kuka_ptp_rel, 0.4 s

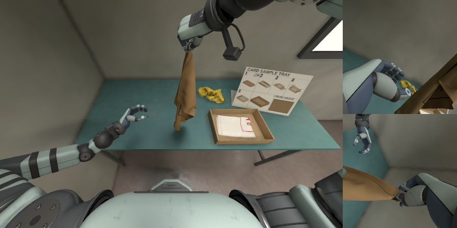R joints 161 27 58 100 38 -29 -81, 487 -55 1373, 53 -14 -84, 28 96 2, 0, tips 12 44 101, 19 41 105, 2 42 107, -11 38 102. L joints 67 77 70 133 -33 8 -33, 437 122 1116, 21 -98 -3, -98 -21 -1, 31, tips 13 -18 104, 18 -61 105, 3 -62 105, -10 -63 102. Torso joints 826. Base. Head 0 55. Camera 125 1 1548, 57 0 -82, 0 -100 0

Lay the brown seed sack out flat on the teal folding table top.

R: PTP_REL {A1 -0.73, A2 -5.18, A3 4.97, A4 -1.93, A5 13.34, A6 5.42, A7 14.50}
L: PTP_REL {A1 0.31, A2 -4.54, A3 1.12, A4 0.89, A5 -2.13, A6 8.50, A7 -2.18}
L: GRIP(31.7)
L: SET_thumb({thumb_x 0.1, thumb_y -1.2, thumb_z 0.0})
L: SET_index({index_x 0.0, index_y -0.2, index_z 0.0})
L: SET_middle({middle_x 0.0, middle_y 1.4, middle_z 0.0})
